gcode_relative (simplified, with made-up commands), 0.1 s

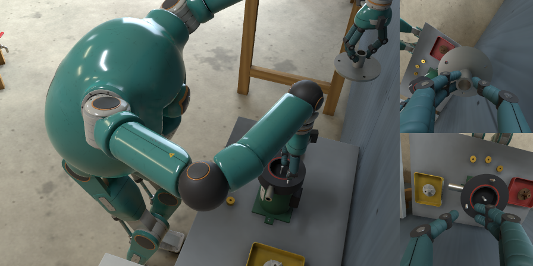R 499 -113 222, 1 0 -100, -25 97 0, 28, tips 0 -23 145, 12 22 146, -12 22 146. L 602 205 371, 0 0 -100, 87 50 0, 18, tips 0 17 145, 12 -17 146, -12 -19 146. Base. Camera 521 -858 1098, -22 65 -73, 94 34 1

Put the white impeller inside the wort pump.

T1 G91 G1 X4.2 Y-23.3 Z0.4 A0.0 B0.0 C0.0 S28.2
T2 G91 G1 X0.0 Y0.0 Z0.0 A0.0 B0.0 C0.0 S3.2
